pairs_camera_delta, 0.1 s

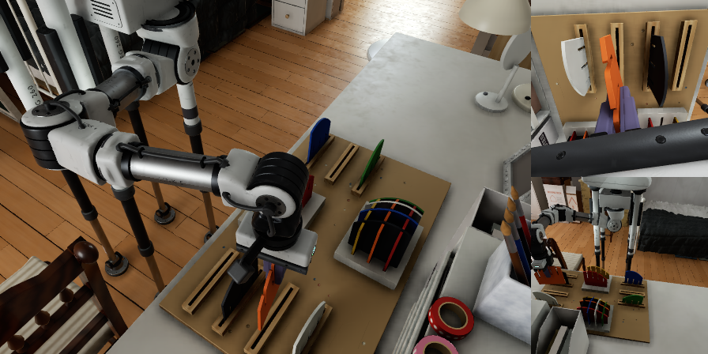R 16 161 654, 0 68 74, -93 -28 25, 4. Base. Camera 773, 1 -68 -73

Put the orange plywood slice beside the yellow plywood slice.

position x=+2 y=-41 z=-25 rotation rx=+0.6 ry=-12.9 rz=-13.9 grip=-4 | base forward=+0 left=+0 turn_left=+0.0
